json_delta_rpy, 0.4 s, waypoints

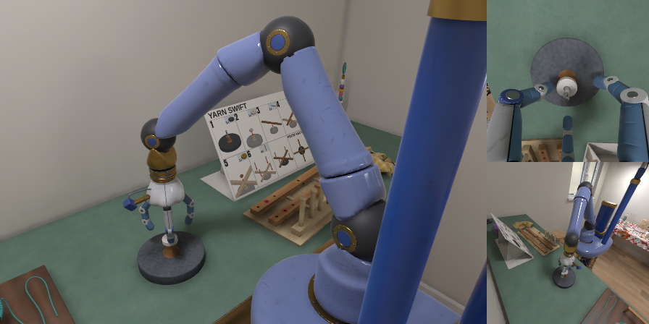R 470 159 916, -1 0 -100, 89 -45 -1, 76, tips 0 -34 146, 46 26 147, -45 26 147. Base. Camera -169 472 1471, 67 -58 -47, -65 -76 1

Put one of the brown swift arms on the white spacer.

{"arm": {"position": {"x": -7.7, "y": -69.3, "z": 37.5}, "rotation": {"roll": 1.2, "pitch": -7.2, "yaw": 2.5}, "grip": 0.53, "thumb": {"thumb_x": 0.0, "thumb_y": -0.2, "thumb_z": -0.3}, "index": {"index_x": -0.6, "index_y": -0.3, "index_z": -0.3}, "middle": {"middle_x": -0.4, "middle_y": -0.2, "middle_z": -0.4}}, "base": {"forward": 0.1, "left": 0.1, "turn_left": 0.0}}
